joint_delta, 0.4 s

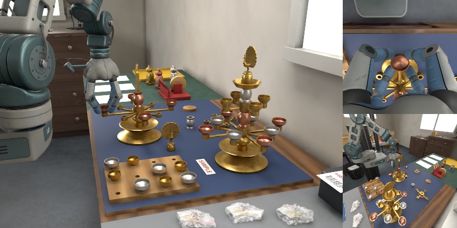R joints 58 -117 22 113 0 45 14, 332 165 130, 0 0 -100, 71 71 -1, 35, tips 0 -26 157, 27 0 157, 0 28 157, -27 0 157. Torso joints 587. Base. Camera 270 -872 460, 25 91 -33, 96 -27 0

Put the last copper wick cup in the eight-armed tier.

R500499499501500499500514t500492500i508500500m500508500r492500500 B500500500
